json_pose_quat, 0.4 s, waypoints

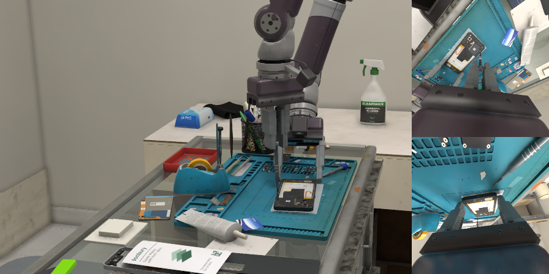R 401 75 28, -8 59 -80, -99 -15 0, 74. L 417 204 136, 0 0 -100, 75 66 0, 14. Base. Camera 121 1414 486, 33 -91 -26, -94 -33 -3
{"right": {"position": [0.401, 0.075, 0.028], "rotation": [0.208, -0.718, 0.620, 0.238], "gripper": 0.074}, "left": {"position": [0.417, 0.204, 0.136], "rotation": [0.002, -0.413, -0.911, 0.000], "gripper": 0.014}, "base": [0.000, 0.000, 0.000]}

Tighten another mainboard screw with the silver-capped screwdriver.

{"right": {"position": [0.401, 0.075, 0.027], "gripper": 0.068}, "left": {"position": [0.418, 0.207, 0.136], "rotation": [0.003, 0.000, -1.000, 0.001], "gripper": 0.000}}
